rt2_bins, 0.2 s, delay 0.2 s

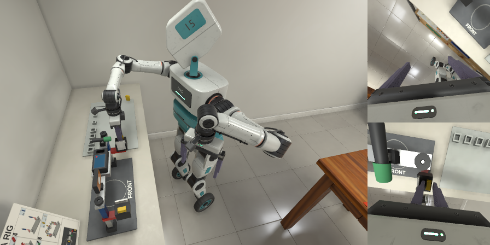R 505 -32 215, 1 0 -100, -32 -95 0, 27. L 315 416 348, 0 0 -100, 48 -88 0, 128. Base. Camera 636 752 989, -42 -61 -67, -84 54 4

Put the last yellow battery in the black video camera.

0 120 107 132 128 128 96 186 128 128 128 128 128 128 0 128 128 128
